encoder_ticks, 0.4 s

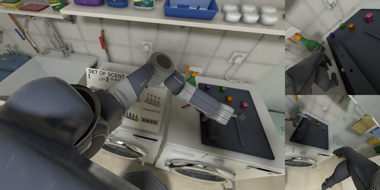R joints 96 49 -58 132 62 -101 11, 344 -343 255, 0 0 -100, 100 0 0, 96, tips 15 -12 123, 21 106 124, 4 106 125, -13 107 122, -28 104 102. L joints -2 79 -115 63 52 -71 110, 574 2 49, 0 0 -100, -89 -45 0, 13, tips 18 -27 106, 17 -67 108, 6 -43 74, -10 -40 66, -21 -39 60. Torso joints 671. Base. Head 39 52. Camera 92 46 675, 48 39 -79, 63 -78 0
3135,2609,1391,3544,2750,896,2168,96,15,-12,123,21,106,124,4,106,125,-13,107,122,-28,104,102,2025,2950,740,2761,2640,1242,3298,13,18,-27,106,17,-67,108,6,-43,74,-10,-40,66,-21,-39,60,671,0,0,2048,2492,2639

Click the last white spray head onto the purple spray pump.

3135,2609,1391,3545,2750,896,2169,96,15,-12,123,21,106,124,4,106,125,-13,107,122,-28,104,102,1972,2906,747,2669,2631,1269,3284,13,17,-27,106,17,-67,108,6,-43,74,-10,-40,66,-21,-39,59,671,0,0,2048,2492,2639
